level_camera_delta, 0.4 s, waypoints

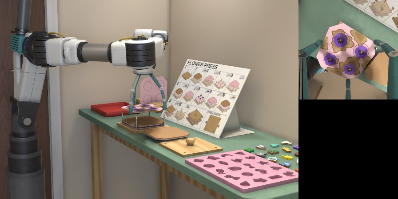R -25 431 2024, 0 100 0, 48 0 -88, 168, tips 0 -91 199, 78 45 200, -78 45 200. Base. Camera 518, 0 19 98, 100 0 0

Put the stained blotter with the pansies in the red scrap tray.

R436499639500498500485t500502501i499499500m502498501 B500500500
